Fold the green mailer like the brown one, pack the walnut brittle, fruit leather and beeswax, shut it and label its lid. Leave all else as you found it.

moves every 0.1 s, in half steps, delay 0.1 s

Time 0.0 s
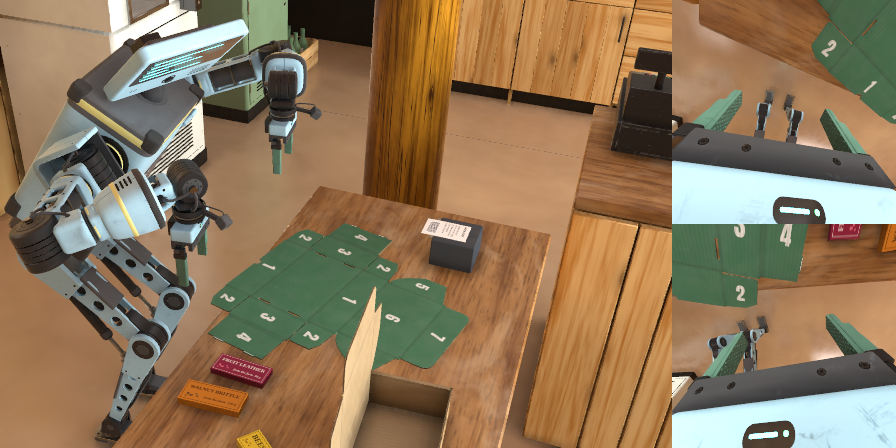C532 R431753600500600500480500402110e362722575 L473747714500600500481500402110e466704790

hold
R500496500 L500496500
R500486500e502494501 L500486500e505506498
R500472500e502486501 L500472500e506504496
R500462500e504478501 L500462500e505492493
R499452502501500498500e506470500 L500452500501500498500e500480494
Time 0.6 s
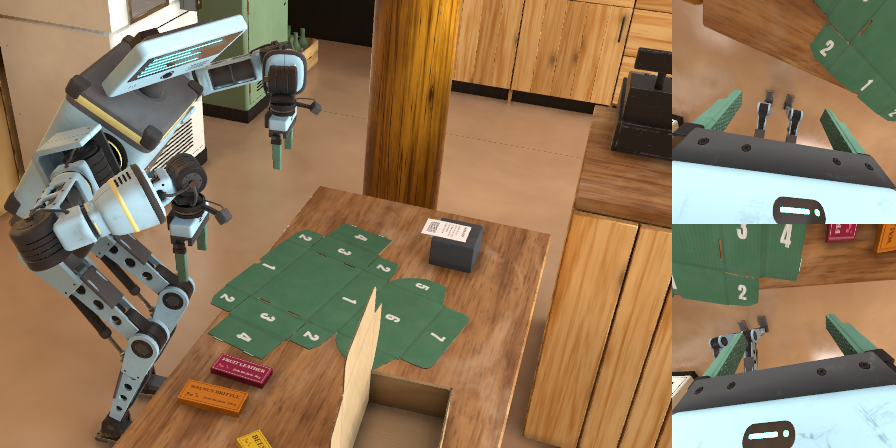C532 R431749600500600500480500402110e363720575 L473742714500600500481500402110e466704790

R499446502e506466502 L500444500e498472493
R500454500e504466501 L498454499e498472495
R500460500e504466501 L500460500e497470497
R500460500e502464501 L500460500e494468498
R500464500e502468501 L500462500e496470499
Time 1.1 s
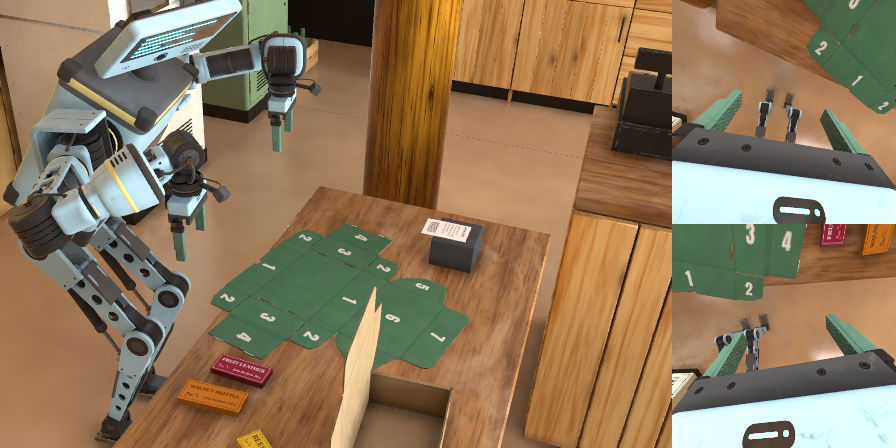C532 R431736600501600500480501402110e364712575 L473729714501600500481500402110e465697788

R500466500e502472501 L498466499e496472499
R500466500e502472501 L500464500e496470499
R500466500e499470502 L500466500e494470500
R500468500e499470502 L500468500e494472500
R500468500e499472502 L500470500e493474502
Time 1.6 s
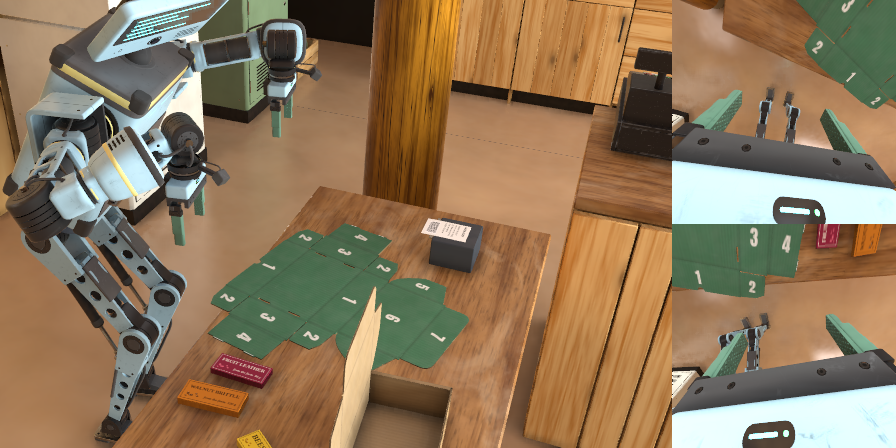C532 R430727600501600500480500402110e364703575 L473720714501600500481500402110e464689788

R500468500e501474503 L500470500e494474500
R500472500e499476502 L500470500499500497500e492472499
R500466500e499470504 L500464500e489466500
R500460500e499462504 L500460500500500500500e485460499
R500464500e496460505 L500464500e484460497
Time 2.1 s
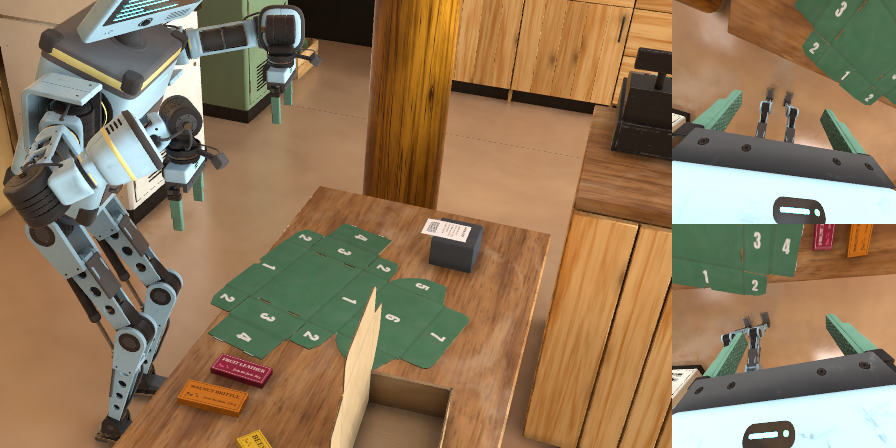C532 R430717600501600500480500402110e364696576 L473710714502600499481500402110e462681787

R502474501e496464505 L500476500e484466498
Re501482504 L502490501499500502500e488482498
R502500501499500502500 L502502501501500504500e497502497
R500506500 L503506499501500503500
hold
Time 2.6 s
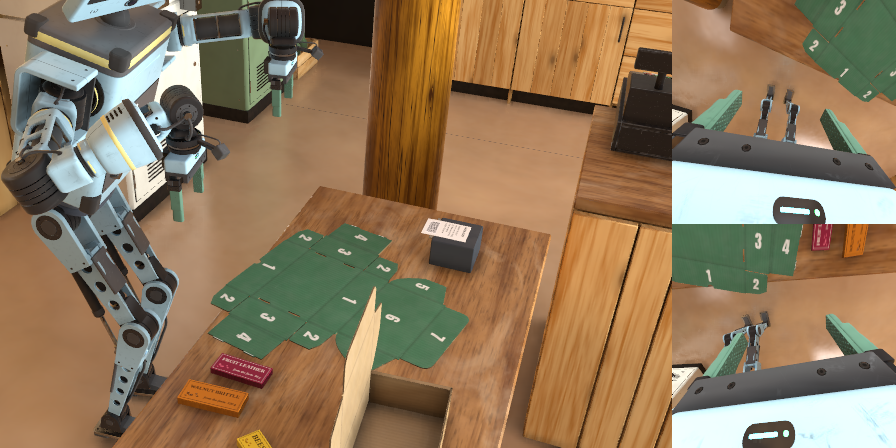C532 R431713600500600500480500402110e364689577 L473707714499600500481500402110e459675787

L498492499
hold
hold
B504496496
B511489491
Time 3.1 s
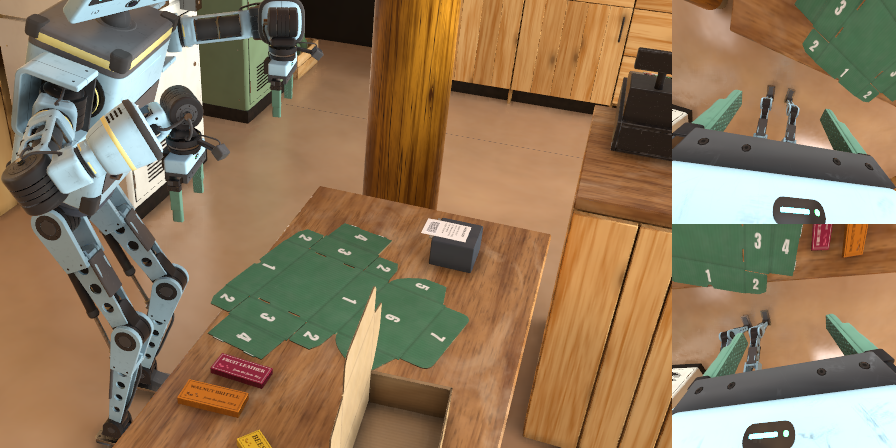C532 R431713600500600500480500402110e364689577 L473707714500600500481500402110e459675787

B519482485
R505502493502500501500 B525475480
B530470475
B533467473
B535465471
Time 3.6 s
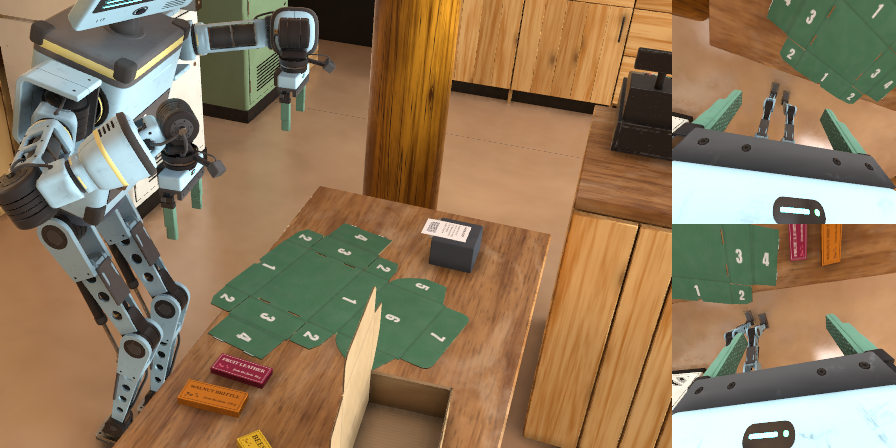C532 R431713580500600500473500404110e364689565 L481707691500600500474500403110e471675768

B534466472
B532468473
B528471476
B524476480
R497498501 B518483486
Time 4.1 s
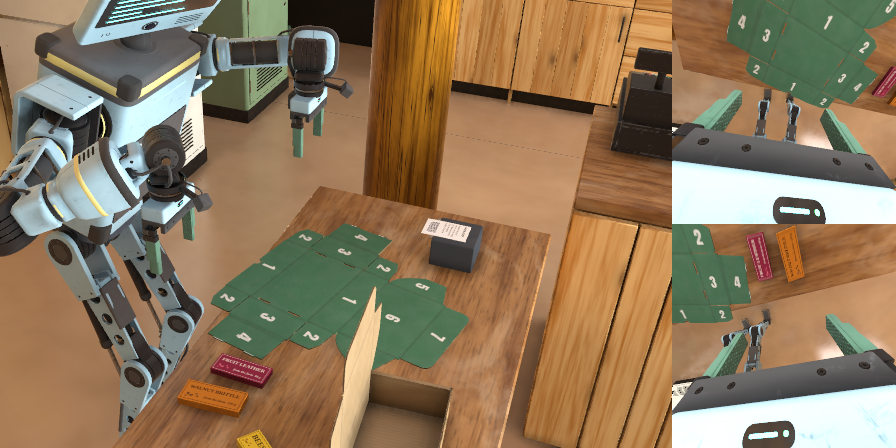C532 R430713553500600500464500407110e361689543 L491707658500600500464500407110e488675735

B511490491
hold
hold
B500500500
L498500499
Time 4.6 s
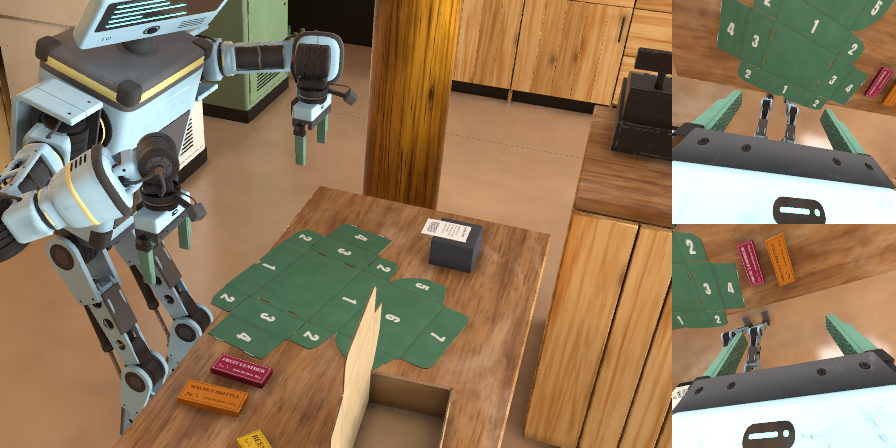C532 R429713547500600500462500407110e360689537 L492706652500600500462500407110e493675725

L498504493499500502500
L493504491496498505500
L484502490492496510500
L477504486489496513500e501504503
L471506479488494515500e501502504
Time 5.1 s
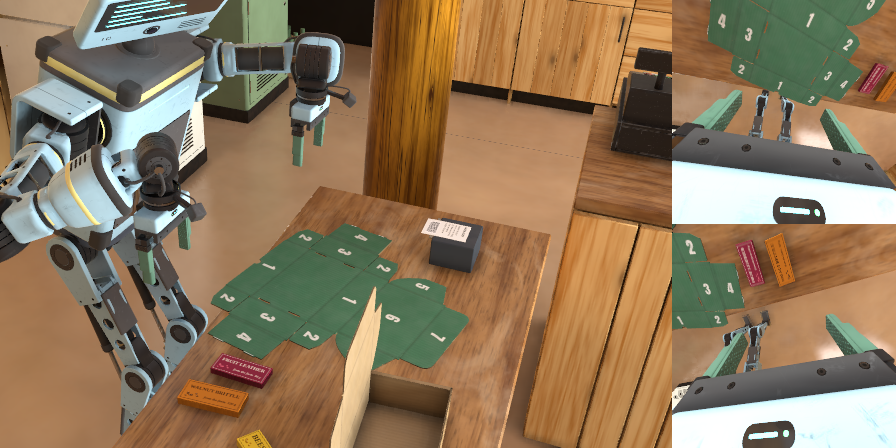C532 R429713547500600500462500408110e360689537 L490707649495600496464495407110e493676725

L464506475487492519500e501506503
L459504471485490524500e502512505
L454500469481488529500e502516505
L448494467480486533500e502516505
R500500500 L445488464480484538500e502516507
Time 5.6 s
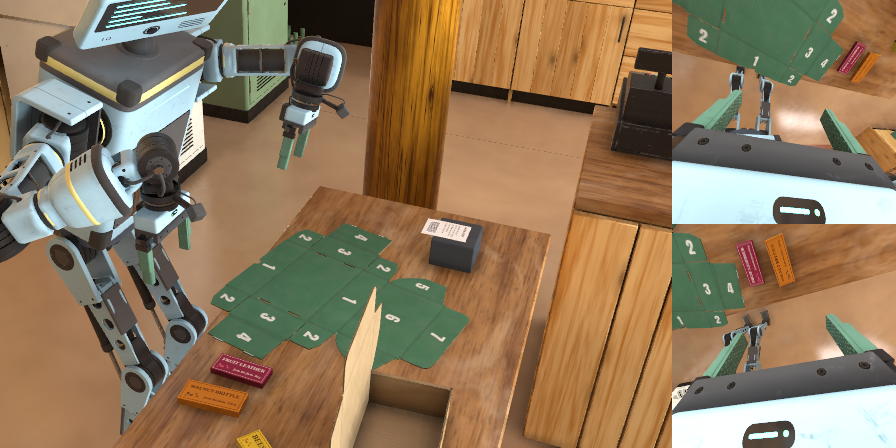C532 R429713547500600500462500408110e360689537 L479708642475595481476475406110e493679726

L441486462481482542500e504522508
L439472462482478547500e503520510
L439464462484476552500e503522510
L442452461484474558500e502524513
L448446461486472563500e502528511
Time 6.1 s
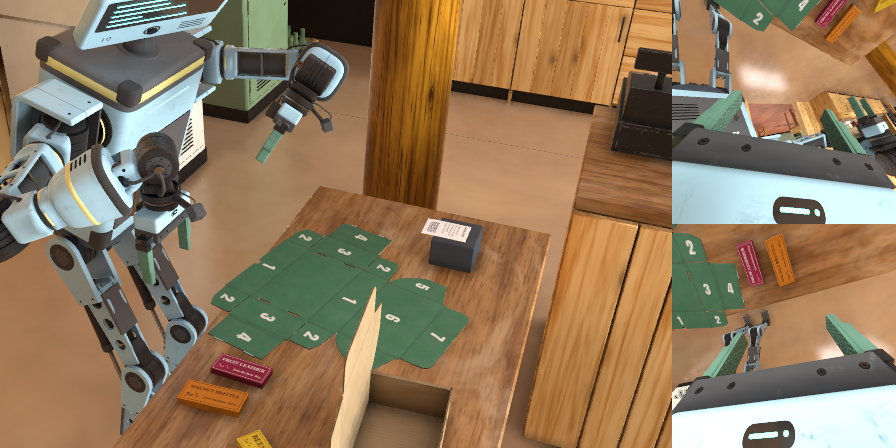C532 R429713547500600500462500408110e360690537 L463701631444572459510457410110e494684728

L456434461489470568500e502528513
L470428466494468572500e500530513
L483422469496468577500e499528515
L496420469499468580500e499530515
L515422469504466586500e499534515
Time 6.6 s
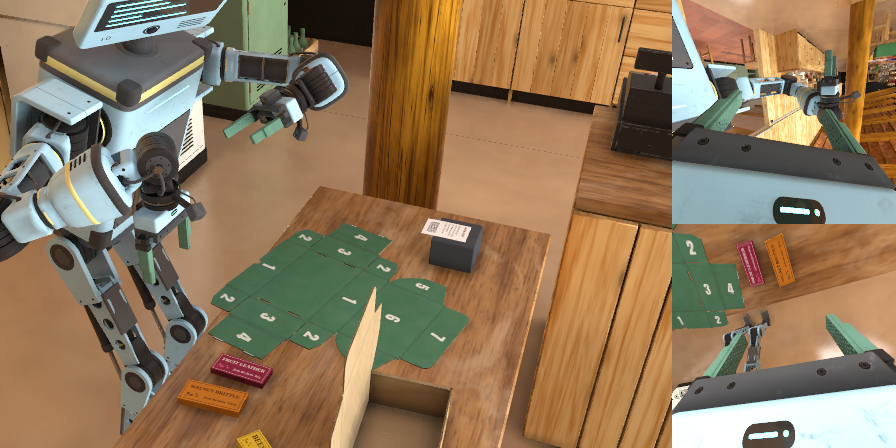C532 R429713547500600500462500408110e360689537 L454682622427524436559476423110e494690731

L533424471507468589500e498532516
L551434475511470595500e497532516
L567448477515470596500e497534516
L581464482517470597500e496534518
L592484486518472600500e496534518
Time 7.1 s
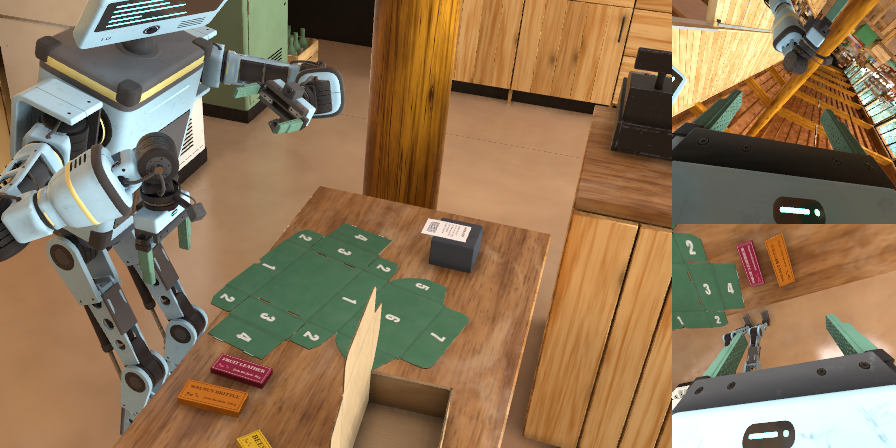C532 R429713547500600500462500408110e360689537 L467665615450477417571544445110e494698735

L595500489520474600500
L594520491523476603500
L588534497523480603500
L580550501523482603500
L567564502526482600500
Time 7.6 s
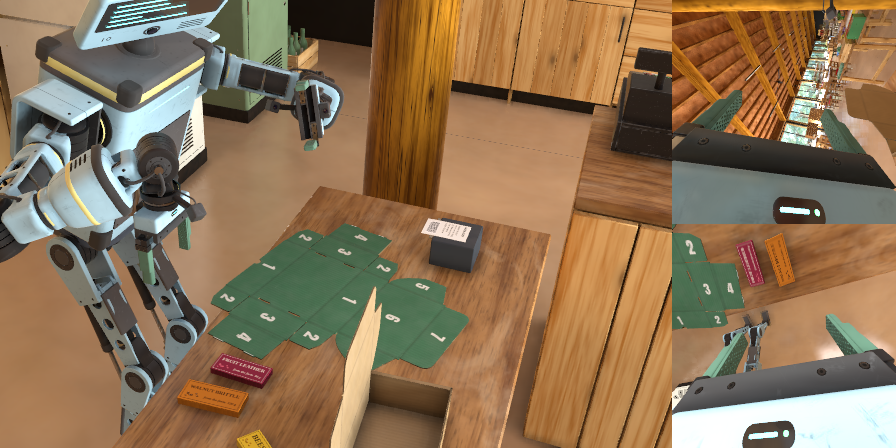C532 R429713547500600500462500408110e360690537 L491669613498472404508596472110e492706739

L557580505529482599500
L548594508530480595500
L545608511533476594500
L540614518535472588500
L537622528539468583500e501492503
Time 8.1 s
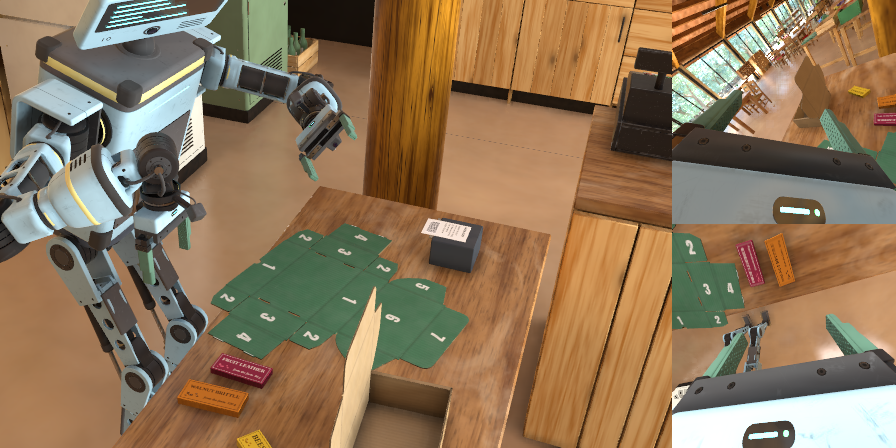C532 R429713547500600500462500408110e360690537 L505693615526512404430571490110e492709742

L531624538539466577500e503482503
L523616550539462571500e503482503
L514610558539458564500e504486499
L507600564538458560500e504486499
L500588568538458556500e504486499
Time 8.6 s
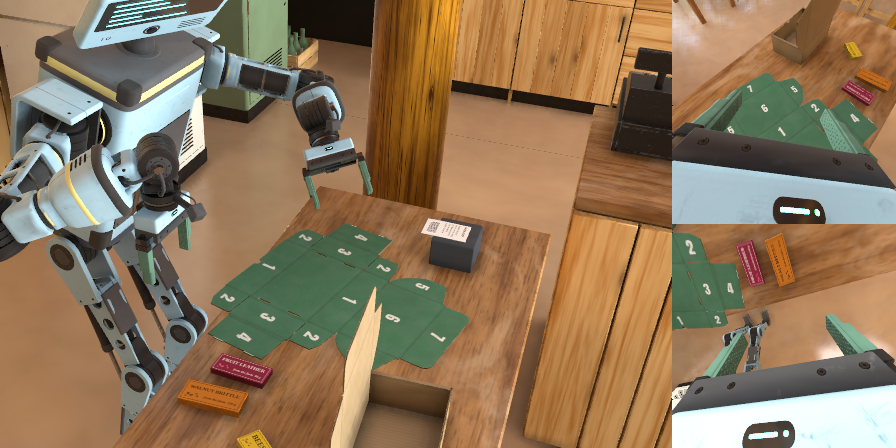C532 R429713547500600500462500408110e360689537 L512724627530563428405517475110e492707742

L494574572536458549500e503486499
L489566573536460542500e503488499
L486554569535462538500e503488499
L485544567533466533500e503490499
L482532564531468528500e502492501
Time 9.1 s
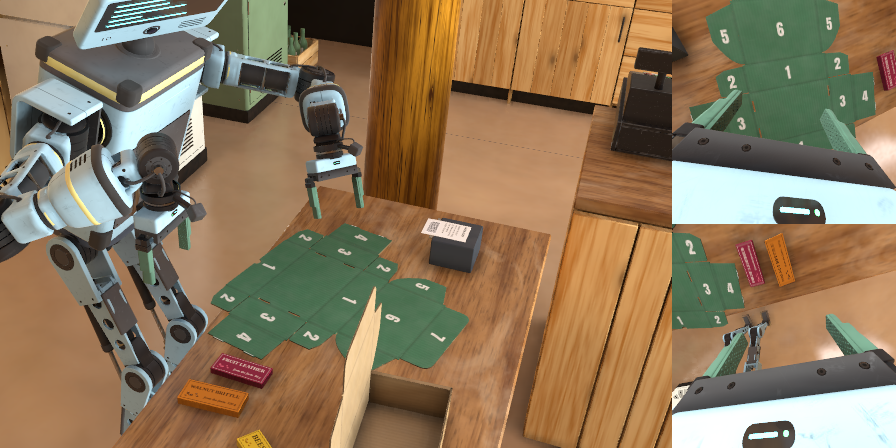C532 R429713547500600500462500408110e360689537 L509743646518591463419493442110e493704742

L483528560530470523500e502492501
L483520554527474520500e501492498
L486514546524478517500e500494500
L488510540521480514500e500494500
L488508534518484510500
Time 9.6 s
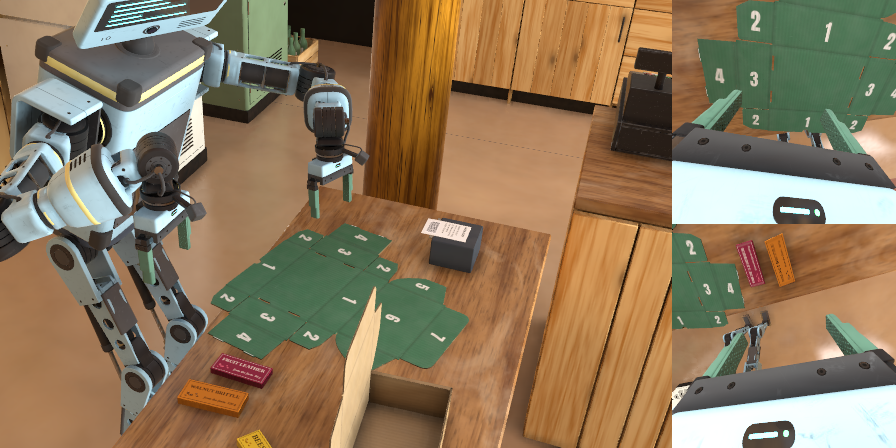C532 R429713547500600500462500408110e360689537 L505749661505599490437496422110e493702743

L491504526512488508500
L493504519511492506500
L496502511507494505500
hold
L499500502
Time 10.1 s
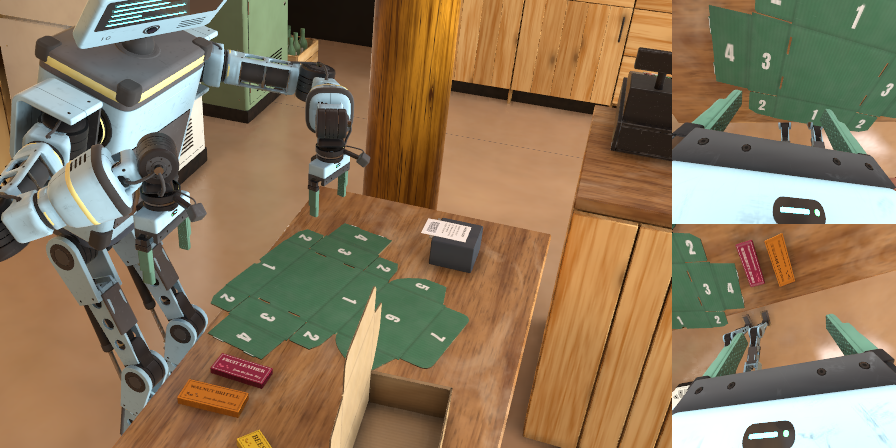C532 R429713547500600500462500408110e360689537 L503749666500600500445500417110e493701743

hold
hold
R502502507500500500486
R511518540500494500500
R520536575500488500478
R526546594500486500500
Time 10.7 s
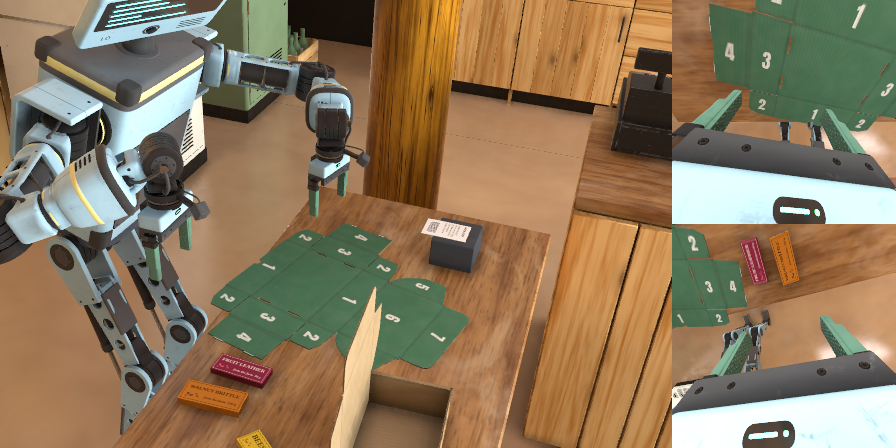C532 R431715552500600500465500406089e361690537 L503749666500600500445500417110e493701743

R528546597500486500486
R526544596502486501500
R526544594502486501486e557512505
R526544596500486500500e564508510
R526544596501486498486
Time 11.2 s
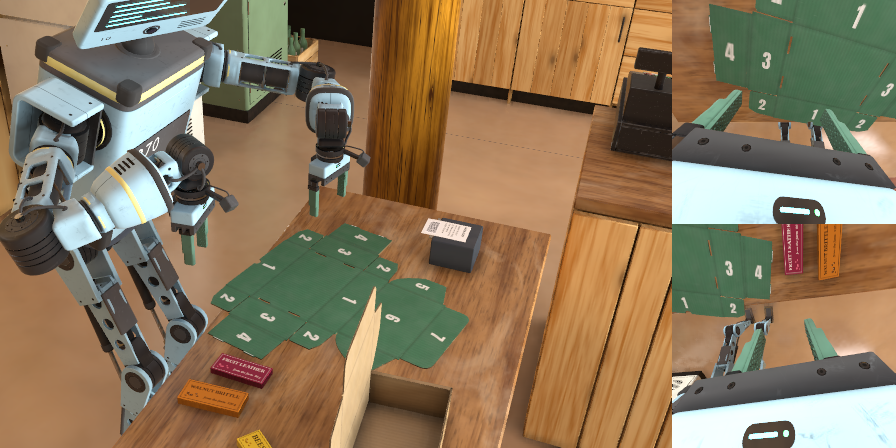C532 R438728578500600500477500403055e375696538 L503750666500600500445500417110e493701743

R526544594501486498500
R526546594500486500486e579514523
R526544596502486501500e580510530
R524542593502488501486e580520539
R526544594500488500500
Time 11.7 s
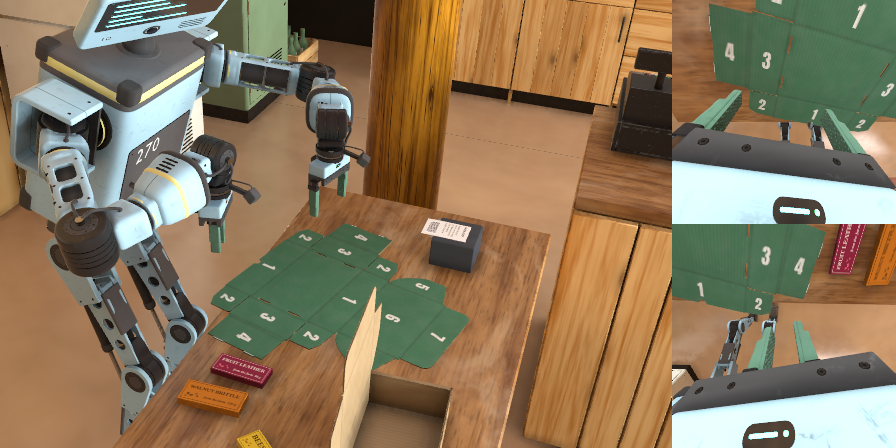C532 R446740603500600500490500401021e396700544 L503749666500600500445500417110e493702743

R526544594500486500486
R526544594501486498500
R524540589501486498500
R514526556
R506508519
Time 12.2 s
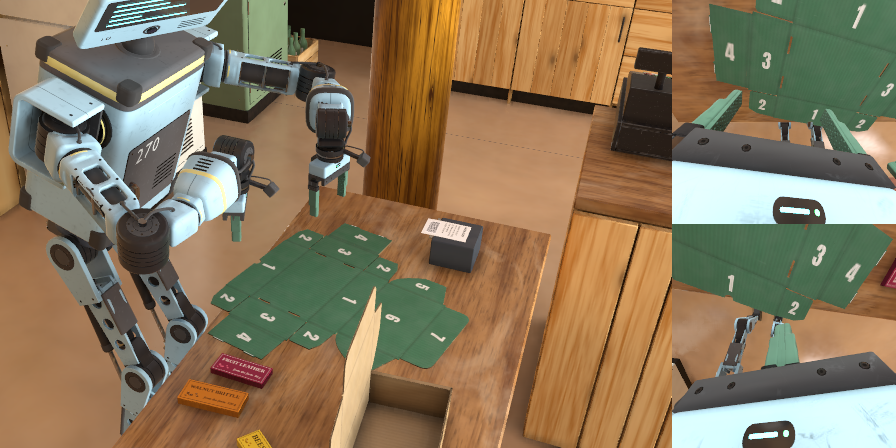C532 R453751627500600499502499400000e416709559 L503750666500600500445500417110e493701743

hold
hold
hold
hold
R495516509498486495500 L504534478500500500495
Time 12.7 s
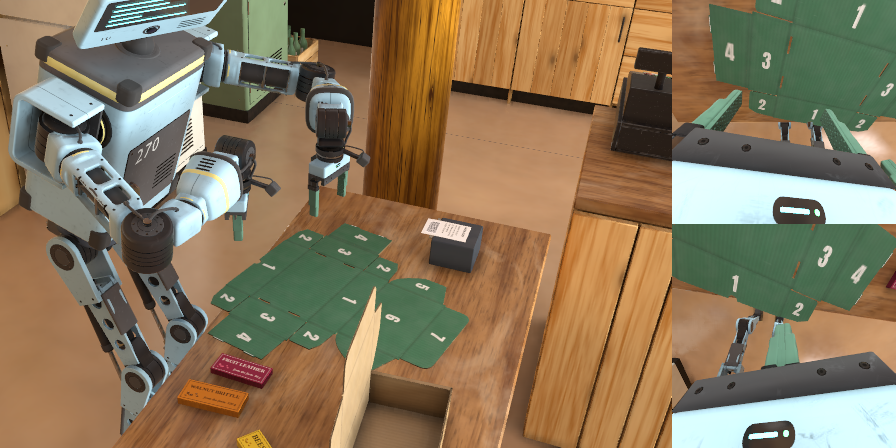C532 R453752628500600500502500400000e418710561 L503749666500600500445500417110e493701743

R490532516493474491500 L504568457501500498490
R489540519489468488500 L504584446
R491536520490468486500 L508580448500500500495
R490536522492468487500 L507582450e488532445
R488538521491470488500 L505582449498500499495e486530444
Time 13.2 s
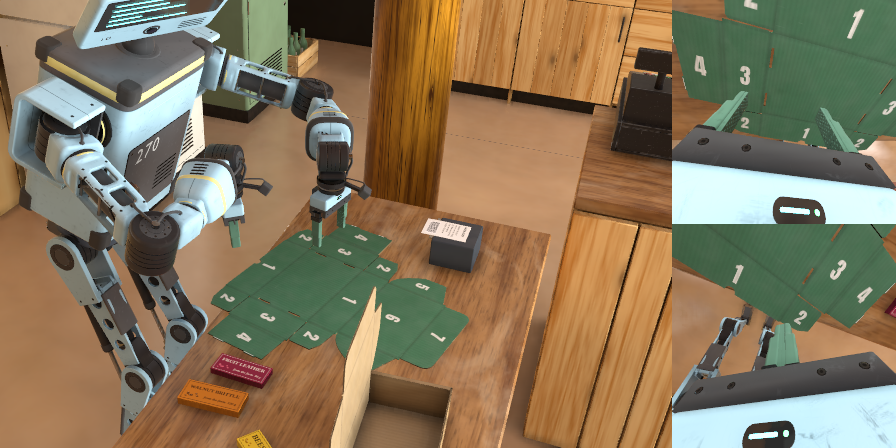C532 R451760632511599493526491404000e420713564 L505768655499600501445500417095e491709732

R488538521489470488500 L505582449
R490536522490468486500 L506576451
R490536522492468487500e509508516 L502554469
R490536524491468488500 L501530490
R490536524489468488500 L502520501
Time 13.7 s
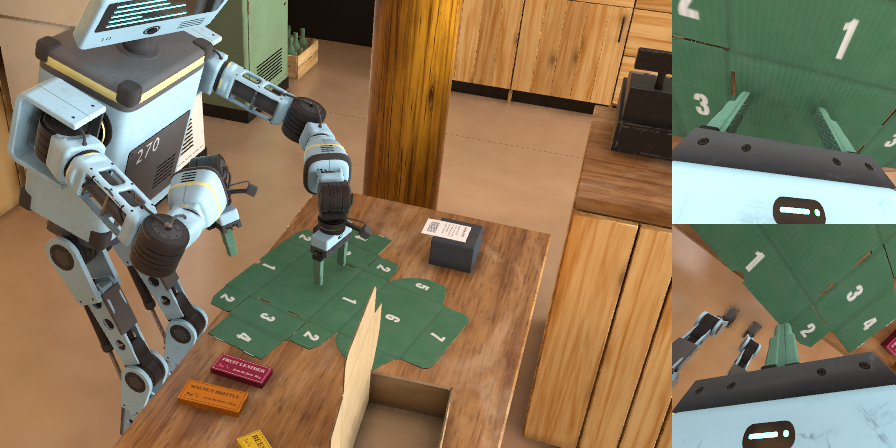C532 R448770638525596490551478417000e422717568 L506786644500600500445500417090e486717718

R490538524491470488500 L499518502
R490538522491470488500 L500512500
R490536522492468487500
R490536522492468487500
R490534522491472488500
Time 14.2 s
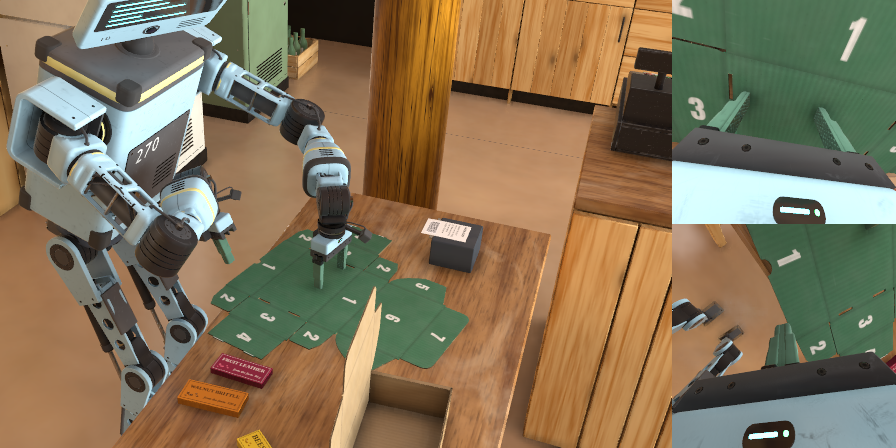C532 R445780644538592490569464437000e424721573 L506788644500600500445500417090e486719717

R495520513494482494500
R499506504
hold
hold
R508520494e499500497 L500512500
R517542489e495506496 L500518500
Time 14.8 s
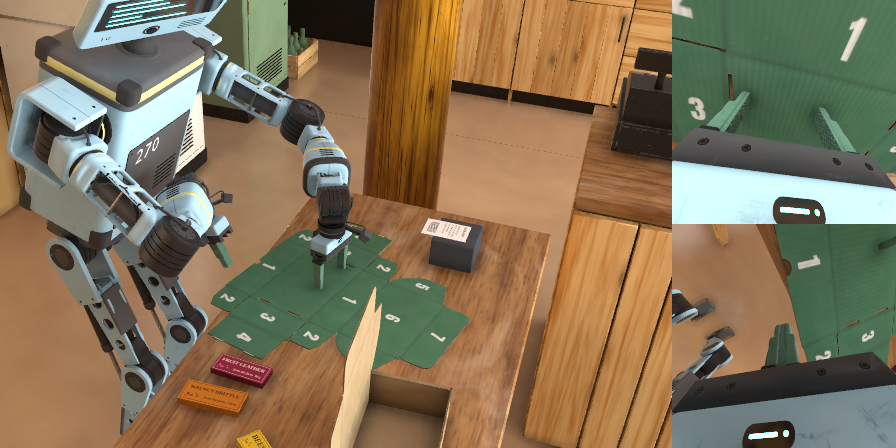C532 R444784647543590492574459447000e425723576 L506788644500600500445500417090e486719717

R522550486e491512497
R521546488e491512497
R519528488
R514506490
R512478491
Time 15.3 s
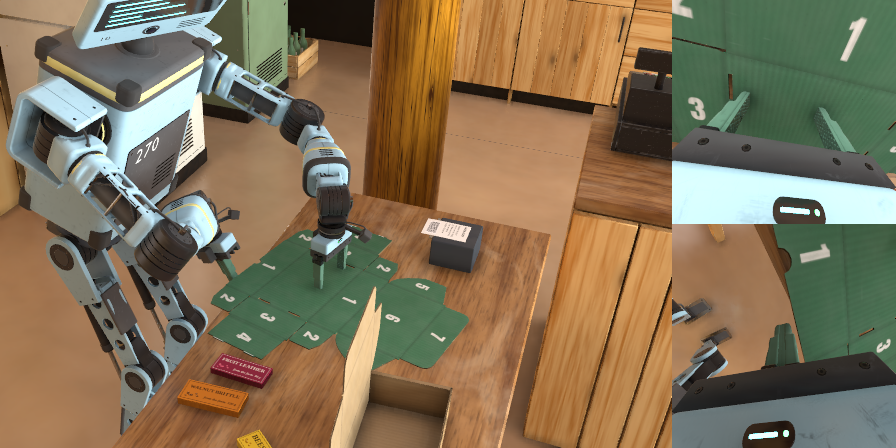C532 R449794644543590491574459446000e423725575 L506788644500600500445500417090e486719717

R511458493
R517446489
R527440484
R538442477e507452479
R548448472e504450478
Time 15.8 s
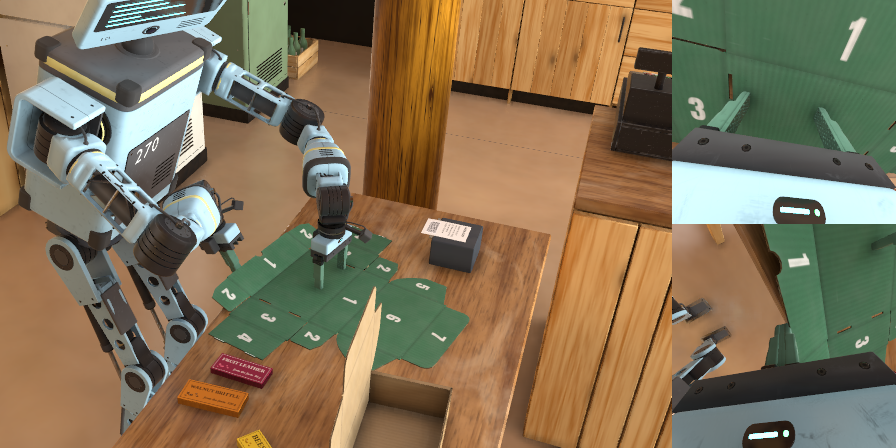C532 R451784642542590492575460446000e424718571 L506788644500600499445500416090e486719717

R553458470503500503500e495454473
R556470467507500509500e490458469
R558486463511500517500
R558500463515498524500
R558514463516498527500
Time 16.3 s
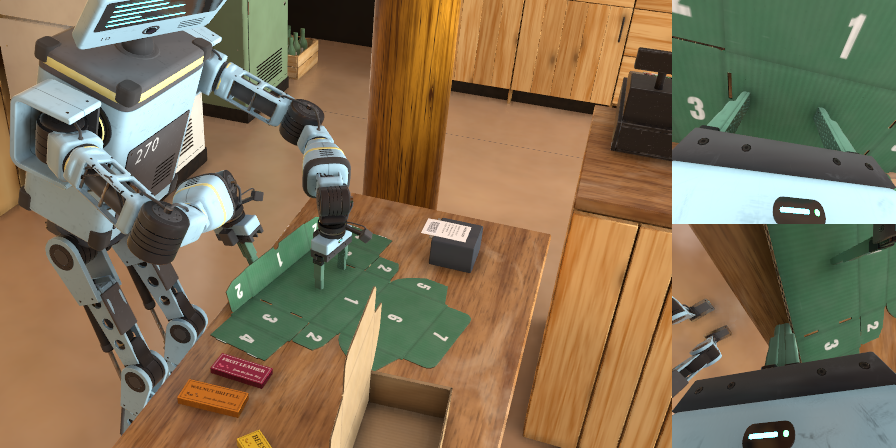C532 R463774634536593497578469445000e423707564 L506788644500600499445500416090e486719717

R552526465517498525500
R542536470515498522500
R533540478512498521500
R523542483507500515500
R518544485505500510500
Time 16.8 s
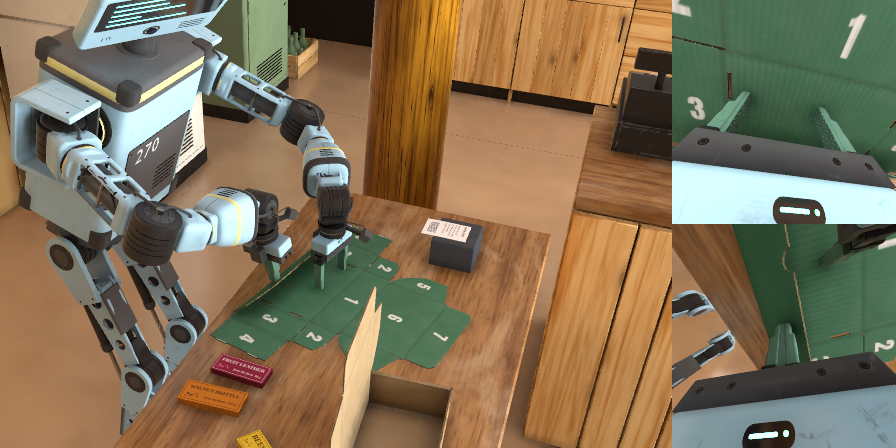C532 R474780627514598512583495445000e421706562 L506788644500600499445500416090e486719717

R515542486
hold
hold
R510534491
hold
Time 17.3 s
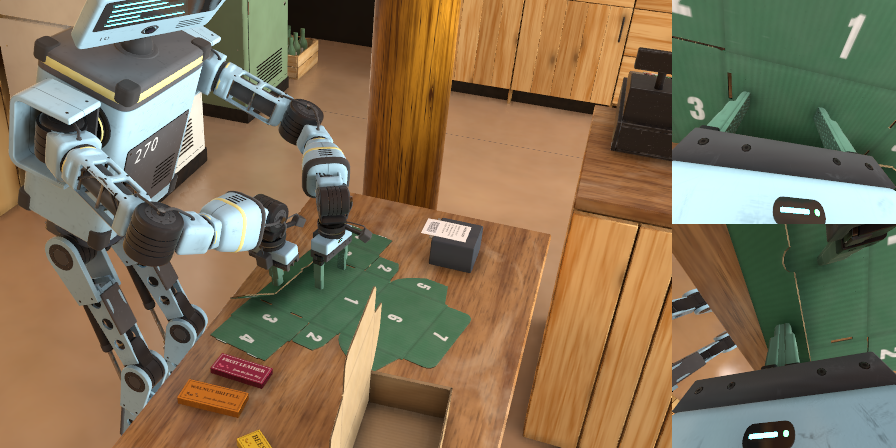C532 R476782626509598515583501445000e421708563 L506788644501600499445500416090e486719717

hold
hold
hold
hold
hold
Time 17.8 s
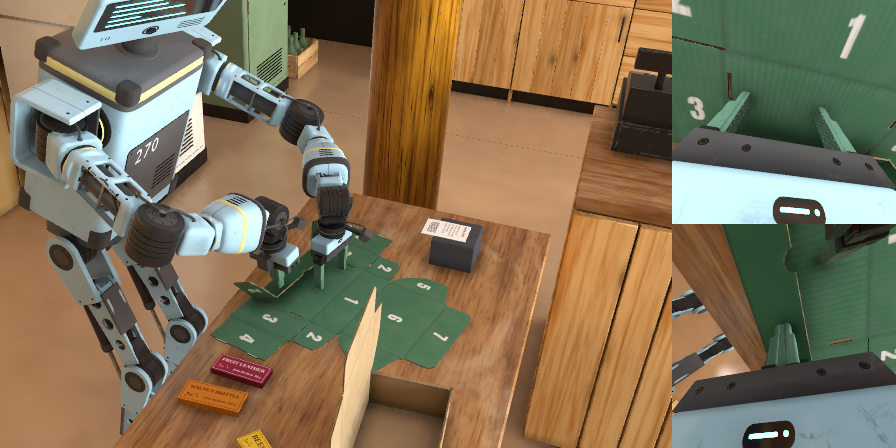C532 R476783626510598515583500445000e422708564 L506788644501600499445500416090e486719717

hold
hold
hold
hold
hold
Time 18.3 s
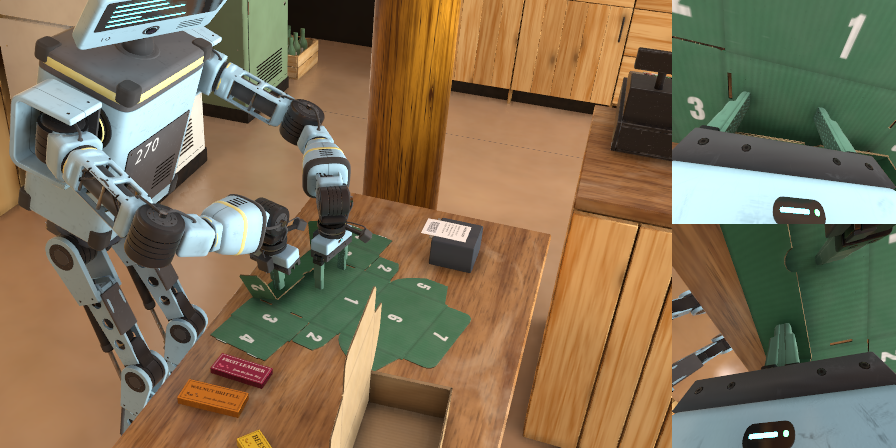C532 R476784626510598515583500445000e422709564 L506788644501600499445500416090e486719717

hold
hold
hold
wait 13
R499510496
R485486505
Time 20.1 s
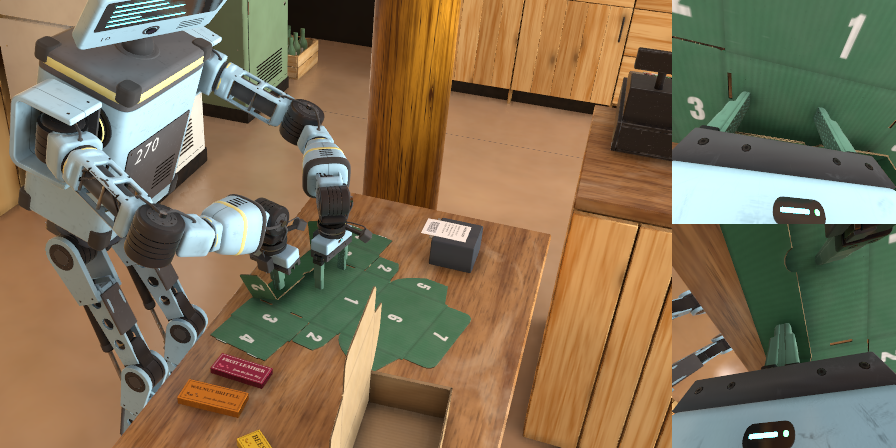C532 R476784626510598515583500445000e421709564 L506788644501600499445500416090e486719717

R469462517
R450458527500500500500e496474488
R441468530499500497510 L499518504
R433492523496500494507
R428516513493502491508
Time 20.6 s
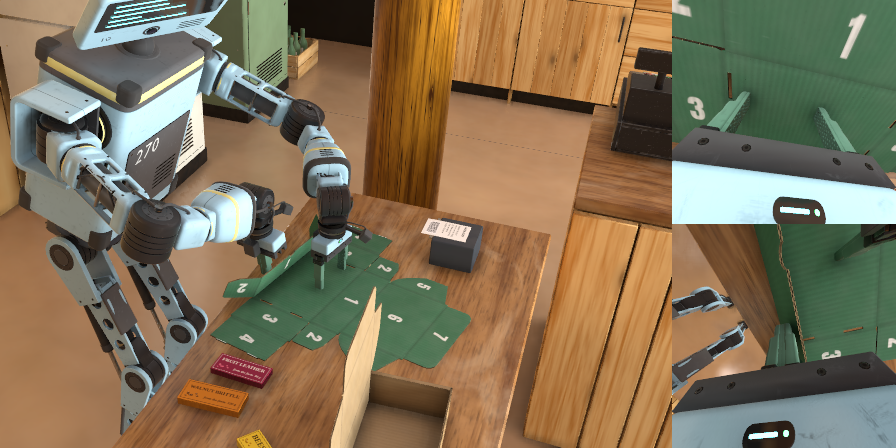C532 R467775631512598514583498445000e420704561 L506788644500600499445500416090e486719717

R425526508492502487500
R430524507492502487500
R458514504
R485506501
R500504500
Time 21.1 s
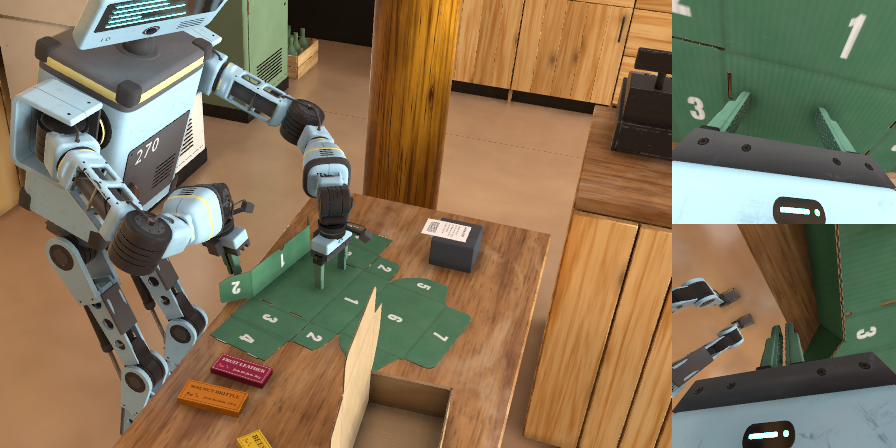C532 R450780633522597507581486444006e415709558 L506788644500600499445500416090e486719717

hold
R502502501
hold
hold
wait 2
R515498512490500486503
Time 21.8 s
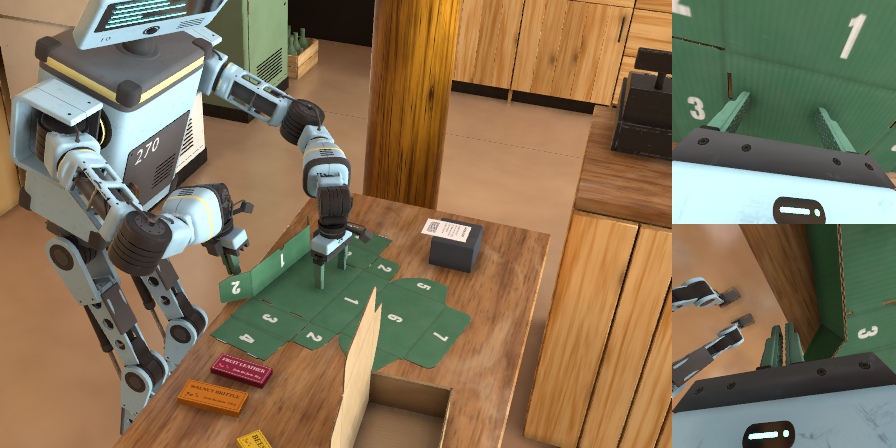C532 R450780633521597507582486444006e415709558 L506788644500600499445500416090e486719717

R528494523482500473494
R534490523481502470500e542508544
R542486515484502473500e535498538
R549482494494500487500
R551482475502500505500
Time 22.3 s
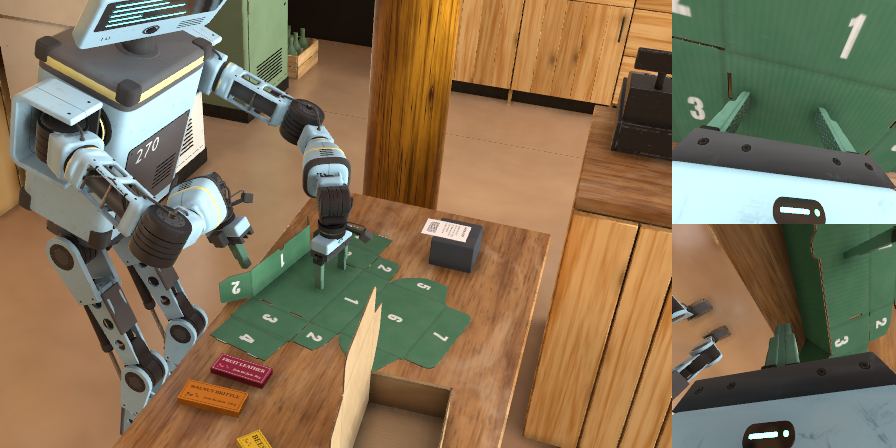C532 R458777638541591494576462447000e423711567 L506788644500600499445500416090e486719717

R555486464509498516500
R552496467514498522500
R552510467516498527500
R549522469516498527500
R543532473515498524500
